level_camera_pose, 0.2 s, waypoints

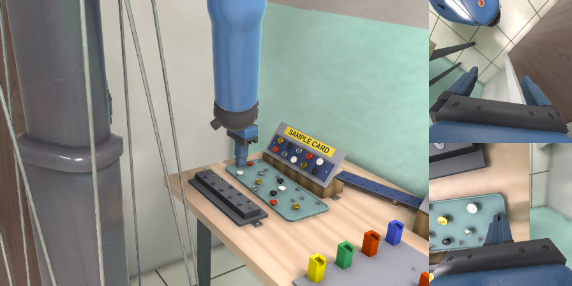R 92 595 1223, 0 100 0, -53 0 85, 3. L -360 480 1268, 1 100 0, -90 0 44, 94. Base. Camera 617, 1 40 92, 100 -2 0
R523649556500600500447500585003 L410620567501600500410500544094 B500500500

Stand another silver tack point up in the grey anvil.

R523644555500600500447500585000
